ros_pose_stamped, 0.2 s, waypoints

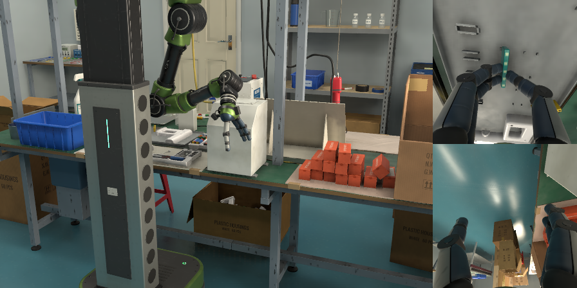R -4 -460 939, -4 -31 -95, 99 -14 0, 126, tips 0 -75 146, 12 74 147, -12 74 147. L 524 366 774, -4 0 -100, 100 0 -4, 4, tips 0 10 144, 12 -11 146, -12 -11 147. Base. Camera -1633 -1087 1468, 88 38 -29, 40 -92 -1
right_pose: {position: {x: -0.0044, y: -0.4604, z: 0.9391}, orientation: {x: 0.744, y: 0.649, z: -0.117, w: 0.104}}
right_gripper: {position: 0.1261}
right_thumb: {thumb_x: 0.0000, thumb_y: -0.0749, thumb_z: 0.1456}
right_index: {index_x: 0.0115, index_y: 0.0737, index_z: 0.1467}
right_middle: {middle_x: -0.0115, middle_y: 0.0737, middle_z: 0.1467}
left_pose: {position: {x: 0.5243, y: 0.3664, z: 0.7735}, orientation: {x: -0.706, y: -0.708, z: 0.015, w: 0.013}}
left_gripper: {position: 0.0038}
left_thumb: {thumb_x: 0.0000, thumb_y: 0.0096, thumb_z: 0.1444}
left_index: {index_x: 0.0115, index_y: -0.0112, index_z: 0.1464}
left_middle: {middle_x: -0.0115, middle_y: -0.0113, middle_z: 0.1466}
base: {forward: 0.0000, left: 0.0000, turn_left: 0.000}

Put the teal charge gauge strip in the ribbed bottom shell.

right_pose: {position: {x: -0.0043, y: -0.4607, z: 0.9390}, orientation: {x: 0.745, y: 0.649, z: -0.116, w: 0.103}}
left_pose: {position: {x: 0.5255, y: 0.3639, z: 0.7996}, orientation: {x: -0.712, y: -0.702, z: 0.015, w: 0.013}}
left_gripper: {position: 0.0000}
left_thumb: {thumb_x: 0.0000, thumb_y: 0.0017, thumb_z: 0.1412}
left_index: {index_x: 0.0115, index_y: -0.0024, index_z: 0.1433}
left_middle: {middle_x: -0.0115, middle_y: -0.0024, middle_z: 0.1433}
